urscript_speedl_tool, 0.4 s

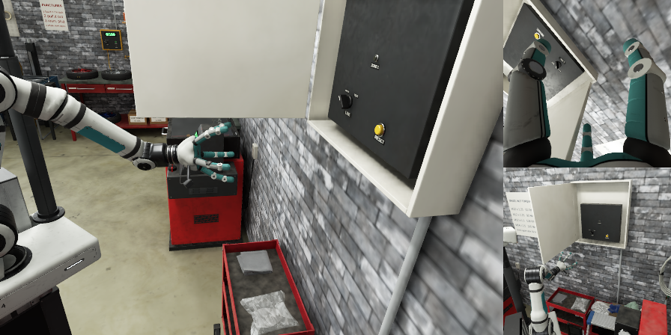R -54 389 887, 99 -11 0, -1 -10 99, 158, tips 0 -90 146, 85 -28 147, 53 73 147, -53 72 147, -85 -28 146. Camera 1823, 2 44 90, 100 -5 0

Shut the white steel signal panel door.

speedl(in_tool([-0.058, 0.074, -0.125, -0.13, -0.27, 0.31]), a=5)
rq_move(0)
set_thumb([0.000, 0.000, 0.000])
set_index([0.000, 0.000, 0.000])
set_middle([0.000, 0.000, 0.000])
set_ring([0.000, 0.000, 0.000])
set_little([0.000, 0.000, 0.000])
